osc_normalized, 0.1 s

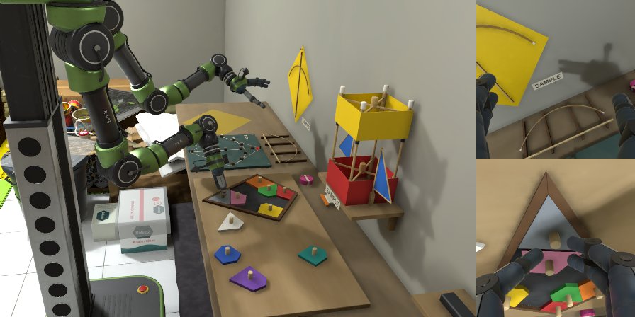R 474 -21 65, 25 11 -96, -7 99 9, 26, tips 0 -23 145, 12 21 147, -12 20 147. L 708 376 283, 92 -17 -35, -30 -88 -36, 126, tips 0 75 145, 12 -74 147, -12 -74 147. Base. Camera 264 -1363 866, 17 88 -45, 98 -18 3

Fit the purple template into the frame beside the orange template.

[0.003, -0.037, 0.019, 0.000, -0.034, -0.074, 0.47, 0.000, 0.000, 0.000, 0.000, 0.000, 0.000, 0.000, 0.000, 0.000, 0.000, 0.000, 0.000, 0.000, 0.000, 0.000, -1.00, 0.000, 0.000, 0.000, 0.000, 0.000, 0.000, 0.000, 0.000, 0.000, 0.000, 0.000, 0.000]
